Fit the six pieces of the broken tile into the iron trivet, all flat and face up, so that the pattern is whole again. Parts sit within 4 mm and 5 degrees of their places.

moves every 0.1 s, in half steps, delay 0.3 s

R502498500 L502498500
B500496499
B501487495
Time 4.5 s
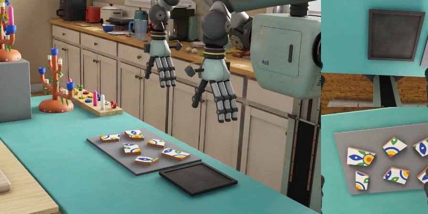C515 R499587663500600501553501415126t500425645i523574647m500574647r477574647e524496733 L539585559501600500448501585126t500576645i523426647m500426647r477426647e611496543

B503475489
L497498510 B504463484
B505452480
B506445477
B506441476
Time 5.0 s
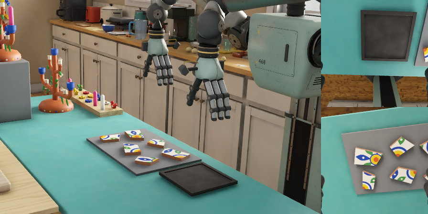C515 R496586671499600501551501414126t500425645i523574647m500574647r477574647e521495738 L533585566500600500450500586126t500576645i523426647m500426647r477426647e606496548

B506439475
B505441475
B505446477
B505453480
B504461484
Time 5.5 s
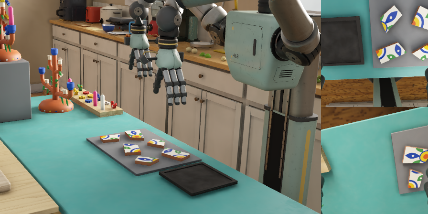C515 R478587710500600501543501410126t500425645i523574647m500574647r477574647e510495772 L506585602501600500458501591126t500576645i523426647m500426647r477426647e579496575

B503472488
B502485494
hold
hold
hold
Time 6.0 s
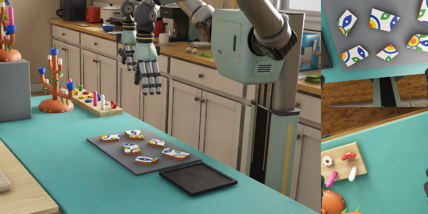C515 R468587737500600500538500407126t500425645i523574647m500574647r477574647e504495800 L489585628501600499463501593126t500576645i523426647m500426647r477426647e559496598

hold
hold
R501500506
hold
hold
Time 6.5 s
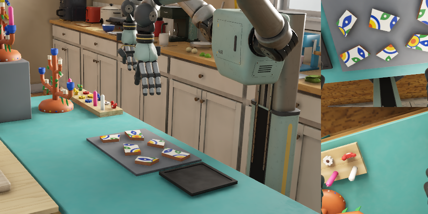C515 R468587736500600501538501407126t500425645i523574647m500574647r477574647e504495801 L490585627501600500463500593126t500576645i523426647m500426647r477426647e558496599

hold
L498504502t500496500i500504500m500504500r500504500
L491512509t500493500i500507500m500507500r500507500
L476528523t500490500i500510500m500510500r500510500
L462546534500502500500t500489500i500510500m500510500r500510500
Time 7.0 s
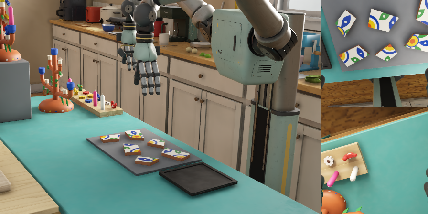C515 R468587737500600501538501407126t500425645i523574647m500574647r477574647e504496801 L489585627501600500463501593126t500576645i523426647m500426647r477426647e557496599

L449564544t500491500i500510500m500510500r500510500
L439572549500502502500t500492500i500511500m500511500r500511500
L437574551500502502500t500494500i500511500m500511500r500511500
L439574551500502502500t500494500i500511500m500511500r500511500
L439574551500502502500t500494500i500511500m500511500r500511500
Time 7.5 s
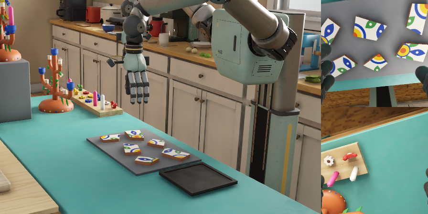C515 R468587737500600501538501407126t500425645i523574647m500574647r477574647e504495801 L479597636501600500464501593104t500562645i523441647m500441647r477441647e547502605

L439574551500502502500t500493499i500511500m500511500r500511500
L445566546500502504500t500492499i500511500m500511500r500511500
L456556537500502504500t500491500i500505500m500505500r500505500
L472536523t500490500i500505500m500505500r500505500
L487516509t500490500
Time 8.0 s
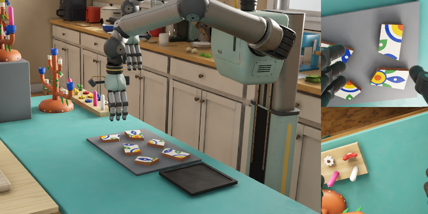C515 R468587737500600501538501407126t500425645i523574647m500574647r477574647e504495801 L461618650501600500466500594079t500554645i523457647m500457647r477457647e529517622

L496504502t500499500i500501500m500501500r500501500
Lt500494499i500505499m500505499r500505499
Lt500499500i500501500m500501500r500501500
Lt500495500
Lt500495500i500501500m500501500r500501500
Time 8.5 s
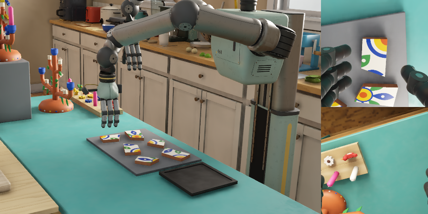C515 R468587737500600501538501407126t500425645i523574647m500574647r477574647e504495801 L455625655500600500467500594063t500544645i523463647m500463647r477463647e523525631

Lt500487498i500506499m500506499r500506499
L506496497t500498500i500499500m500499500r500499500
hold
hold
hold
L504498500
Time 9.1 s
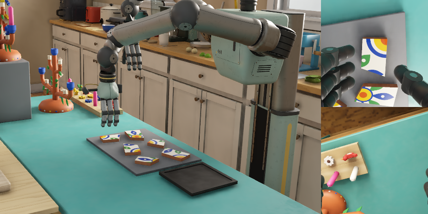C515 R468587737500600501538501407126t500425645i523574647m500574647r477574647e504495801 L456625655500600500467500594051t500535644i523466646m500466646r477466646e524525630

hold
L506500499500502500500
L508504499
L512512503
L517524504500502500500
L515538504
L510550503
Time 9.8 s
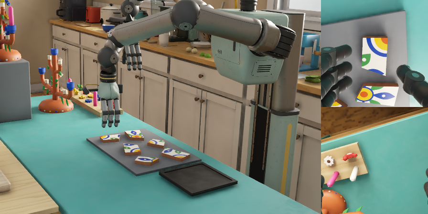C515 R468587737500600501538501407126t500425645i523574647m500574647r477574647e504495801 L456625655500600500468500595056t500538645i523464647m500464647r477464647e524525630

L506550501
L504544500
L504532500
L504516498
L504504498
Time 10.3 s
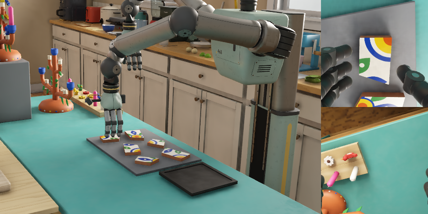C515 R468587737500600501538501407126t500425645i523574647m500574647r477574647e504495801 L459636656500600500469500595057t500538645i523464647m500464647r477464647e523531629

hold
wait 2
Lt500496500i500504500m500504500r500504500
Lt500493500i500507500m500507500r500507500
Lt500490500i500510500m500510500r500510500
Lt500496500i500502500m500502500r500502500
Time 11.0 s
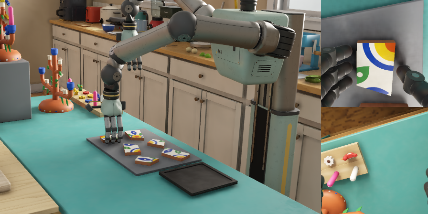C515 R468587737500600501538501407126t500425645i523574647m500574647r477574647e504495801 L459641656500600500469500595056t500538645i523464647m500464647r477464647e522534629

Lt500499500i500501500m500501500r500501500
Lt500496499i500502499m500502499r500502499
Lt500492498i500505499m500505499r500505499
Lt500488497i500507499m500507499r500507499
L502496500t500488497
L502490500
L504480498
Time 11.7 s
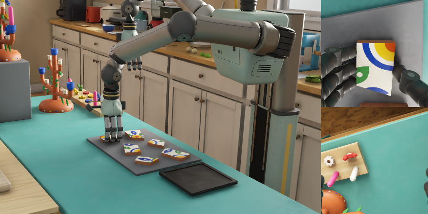C515 R468587737500600501538501407126t500425645i523574647m500574647r477574647e504495801 L459641656500600500469500595044t500531645i523470646m500470646r477470646e522534629

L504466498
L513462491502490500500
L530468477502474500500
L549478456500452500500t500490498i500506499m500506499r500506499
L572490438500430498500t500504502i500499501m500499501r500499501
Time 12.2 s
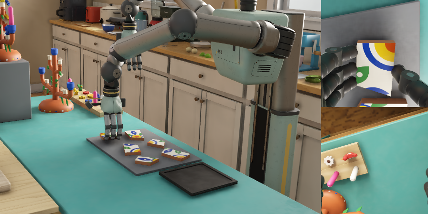C515 R468587737500600501538501407126t500425645i523574647m500574647r477574647e504495801 L459637656500600500469500595042t500531645i523471647m500471647r477471647e523531629

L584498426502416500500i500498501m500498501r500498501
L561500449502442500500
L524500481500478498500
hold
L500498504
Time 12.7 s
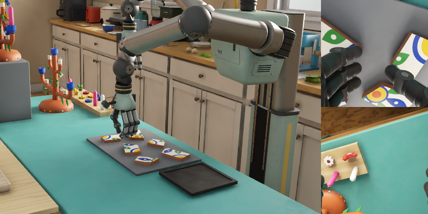C515 R468587737500600501538500407126t500425645i523574647m500574647r477574647e504495801 L473632643499600500426499567031t500524644i523476647m500475647r477475647e532529607

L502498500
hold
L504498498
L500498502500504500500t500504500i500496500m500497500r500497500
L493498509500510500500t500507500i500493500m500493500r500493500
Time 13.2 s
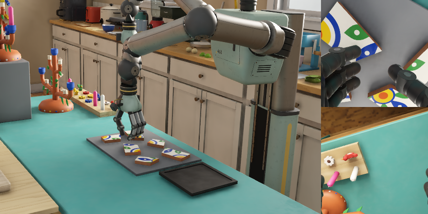C515 R468587737500600501537500407126t500425645i523574647m500574647r477574647e504496801 L476632641500600500420500560035t500527645i523475647m500475647r477475647e534529605

L477498525500524500500t500510500i500490500m500490500r500490500
L458498541500544500500t500509500i500492500m500491500r500491500
L446502554500558500500
L444506557500560502500
L456508543500548502500
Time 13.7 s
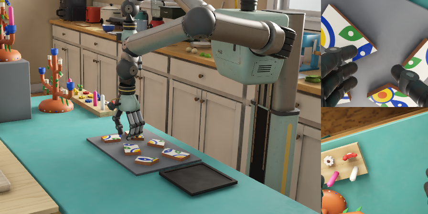C515 R468587737500600501538501407126t500425645i523574647m500574647r477574647e504495801 L473632643501600500426500567045t500532645i523469647m500469647r477469647e532529608

L475504525500528502500
L491502509500512502500
L500500500
hold
hold
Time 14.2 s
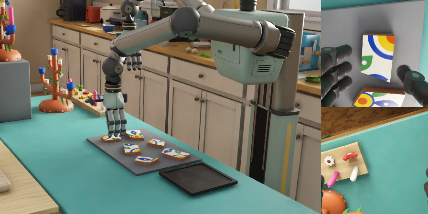C515 R468587737500600501537500407126t500425645i523574647m500574647r477574647e504495801 L460634655501600500462500593057t500538645i523464647m500464647r477464647e524530626

hold
L504500500
L504504500
L502512500
L502518500
